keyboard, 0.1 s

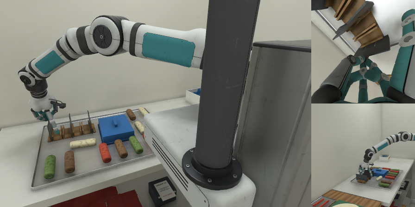R -508 404 792, -16 91 37, -91 0 -40, 1, tips 0 -5 146, 111 -36 130, 6 9 147, -6 8 147, 20 6 93. Base. Camera 1375, 0 39 92, 100 0 0

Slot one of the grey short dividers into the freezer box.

> r18 s1 x1
